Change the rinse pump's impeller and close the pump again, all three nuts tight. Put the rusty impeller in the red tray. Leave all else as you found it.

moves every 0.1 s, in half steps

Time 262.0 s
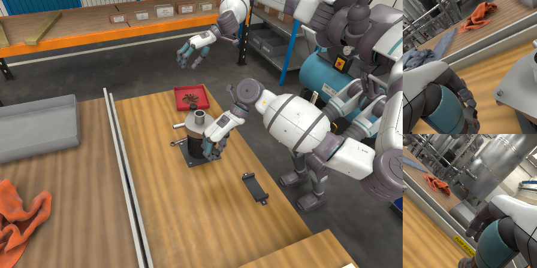C543 R488639523456589490425457450043t521526653i530589655m506590655e567590651 L516666413500600501575500566020t521464653i530424655m506423654e628632359

L492422515497432497500m500507497e410472546
L494438516497444497500e423464541
L492454515497454497500e437452532
L492464515497460497500e445430523
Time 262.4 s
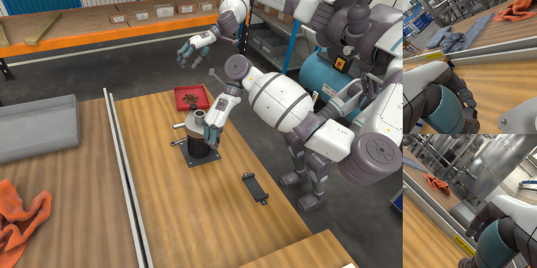C543 R487639523456589489425457450043t521526653i530589655m506590655e567590651 L515655415500600500547500588020t521464653i530424655m505424654e613625367

L490466520499462499500e446392518
L486470528499458499500e446368524
L482470532499454499500e444364538
L478474539500452500500e439370556
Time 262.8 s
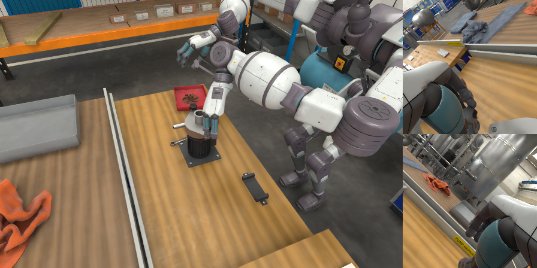C543 R488639523456589490425457450043t521526653i530589655m506590655e567590651 L511648422500600499514501599020t521464653i530424655m505424654e602601372

L474482547500444500500e433384574
L474492547499446499500e438402581
L483512531499470499500e459440557
L495528512e488470522
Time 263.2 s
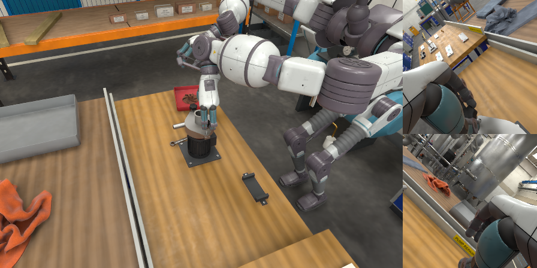C543 R487640523456589489424457450043t521526653i530589655m506590655e567591651 L507648429501600499485501599020t521464653i530424655m505424654e590581386

L501522499503500500500t502481495m501506498e500488503
Le500496500
L501502501500500500500
Lt501485496i499510497m500504498
